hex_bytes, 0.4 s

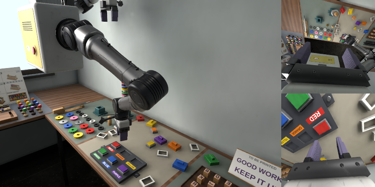R -87 518 802, 0 100 0, -36 0 93, 46. L -185 -55 1132, 0 100 0, 69 0 -73, 94. Base. Camera 583, 1 34 94, 100 -2 0

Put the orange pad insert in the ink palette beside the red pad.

62489F7A97FF804BB382A800800800800800800000800800800
